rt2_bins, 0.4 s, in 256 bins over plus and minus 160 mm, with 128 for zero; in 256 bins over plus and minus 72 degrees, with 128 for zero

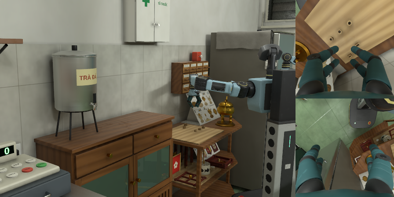R 218 -299 371, 0 0 -100, 0 100 0, 112, tips 19 -66 131, 19 66 131, -19 66 131, -19 -66 131. L 467 371 204, -2 -4 -100, 12 99 -4, 28, tips 18 22 131, 19 -22 131, -19 -21 131, -19 22 131. Base. Camera -1698 1624 676, 92 -36 -17, -37 -93 0

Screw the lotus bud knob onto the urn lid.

0 128 128 128 128 128 128 0 128 128 128 128 128 128 128 128 128 128 128 128 115 198 106 129 127 132 192 128 128 128 128 128 128 128 128 128 128 128 128 128 128 128
